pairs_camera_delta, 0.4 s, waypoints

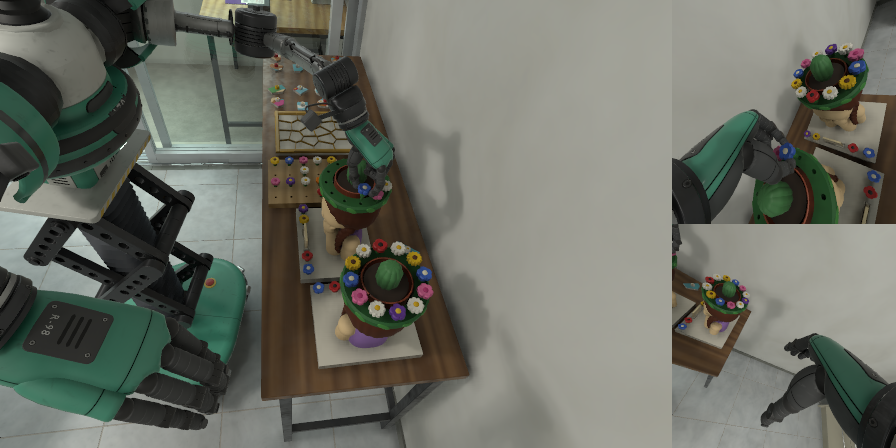R -171 136 333, -10 63 77, 99 11 4, 96, tips 15 -12 123, 21 106 124, 4 106 125, -13 107 122, -28 104 102. L 59 -76 736, -10 63 77, -84 -47 27, 11, tips 15 -29 124, 16 -66 125, 7 -45 62, -10 -42 56, -22 -42 50. Base. Camera 814, 10 -63 -77

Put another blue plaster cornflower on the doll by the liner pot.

R: position x=+0 y=+1 z=+0 | L: position x=+0 y=-1 z=+2 rotation rx=-0.2 ry=+0.0 rz=-0.2 grip=-11 thumb thumb_x=+1 thumb_y=-13 thumb_z=-3 index index_x=+1 index_y=+12 index_z=-4 middle middle_x=+0 middle_y=+0 middle_z=+0 ring ring_x=+0 ring_y=+0 ring_z=+0 little little_x=+1 little_y=+1 little_z=+1 | base forward=+0 left=+1 turn_left=+0.0
